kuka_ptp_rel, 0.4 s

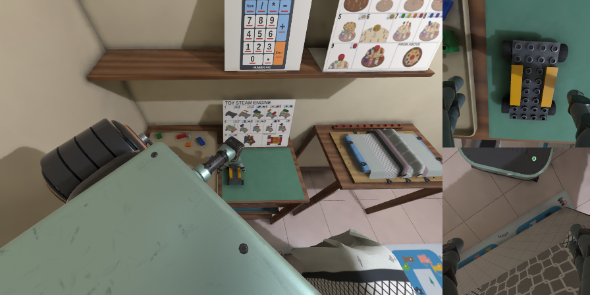R joints -29 11 64 16 -36 -23, 103 -331 697, 0 0 -100, 97 26 0, 126, tips 0 -75 146, 12 74 147, -12 74 147. L joints 4 7 77 7 -82 134, 432 290 870, 0 0 -100, 71 -70 0, 126, tips 0 73 146, 12 -72 147, -12 -72 147. Torso joints 945. Base. Head 44 56. Camera 103 49 1695, 40 39 -83, 69 -72 0

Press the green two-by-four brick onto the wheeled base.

R: PTP_REL {A1 -0.08, A2 -0.03, A3 0.10, A4 -0.10, A5 0.01, A6 0.09}
L: PTP_REL {A1 -3.58, A2 4.47, A3 4.35, A4 4.51, A5 -0.88, A6 2.66}
L: GRIP(108.3)
L: SET_thumb({thumb_x 0.0, thumb_y -12.0, thumb_z 0.3})
L: SET_index({index_x 0.0, index_y 12.7, index_z 0.4})
L: SET_middle({middle_x 0.0, middle_y 11.7, middle_z 0.2})
